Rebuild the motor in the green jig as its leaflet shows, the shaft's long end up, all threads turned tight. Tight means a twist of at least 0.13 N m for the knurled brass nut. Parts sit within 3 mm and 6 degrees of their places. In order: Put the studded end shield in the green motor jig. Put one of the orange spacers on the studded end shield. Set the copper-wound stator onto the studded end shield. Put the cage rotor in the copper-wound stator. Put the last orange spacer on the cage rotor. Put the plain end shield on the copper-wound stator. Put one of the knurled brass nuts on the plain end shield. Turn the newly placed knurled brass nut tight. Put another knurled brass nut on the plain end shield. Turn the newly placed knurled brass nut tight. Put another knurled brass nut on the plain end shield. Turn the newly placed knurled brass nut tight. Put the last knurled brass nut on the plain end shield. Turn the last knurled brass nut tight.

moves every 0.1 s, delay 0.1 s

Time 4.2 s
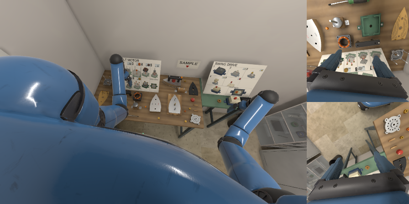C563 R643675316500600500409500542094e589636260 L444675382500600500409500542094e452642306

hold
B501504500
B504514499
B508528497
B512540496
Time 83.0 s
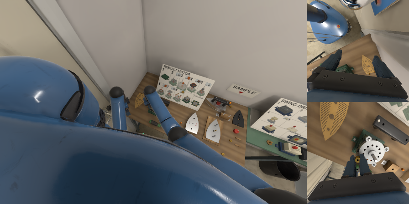C563 R495702342500600500597500524016e530634271 L448689332500600501453500588094e458650255

hold
R500500500
hold
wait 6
R500500500500525500504
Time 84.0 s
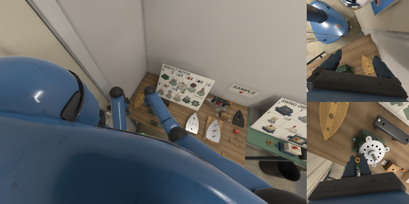C563 R495702342500600500597500524016e530634271 L448689332500600500453500588094e458650255

R499501501500550500500
R499501501500557500500
R499501501501558500500
R500501501500558500500
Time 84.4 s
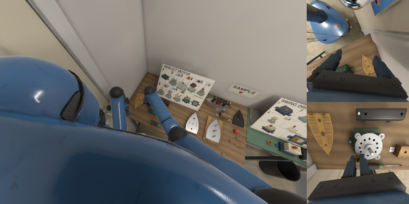C563 R495702342500600500590500456016e530634271 L448689332500600501453500588094e458650255

R500501501500559500500
R500501501500559500500
R500501501500559500500
R500501501500559500500
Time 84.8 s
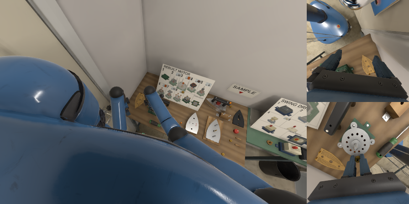C563 R495702342500600500521500402016e530633271 L448689332500600500453500588094e458650255

R500501501500558500500
R500501501500558500500
R499501501500559500500
R500501501500559500500
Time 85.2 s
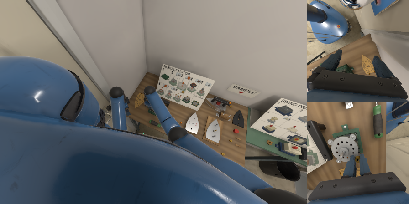C563 R495702342500600500437500423016e530633272 L448689332500600500453500588094e458650255

R500501501500559500500
R500501501500559500500
R500501501500558500500
R500501501500558500500
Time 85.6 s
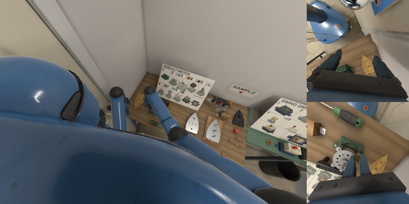C563 R495702342500600500401500513016e530633272 L448689332500600500453500588094e458650255

R500501501500559500500
R500501501500559500500
R500501501500558500500
R500501501500559500500
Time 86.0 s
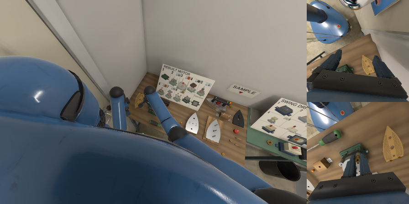C563 R495702342500600500439500579016e530633272 L448689332500600500453500588094e458650255

R500501501500559500500
R500501501500559500500
R500501501500559500508
R500501501500558500500
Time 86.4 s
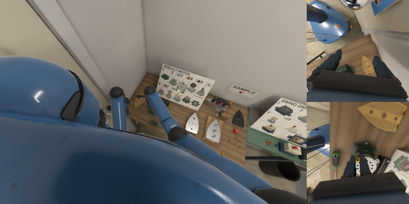C563 R495702342500600500524500597016e530633271 L448689332500600500453500588094e458650255

R500501501500551500511
R499501501500509500500
R499500500500464500500
R500499499500445500500
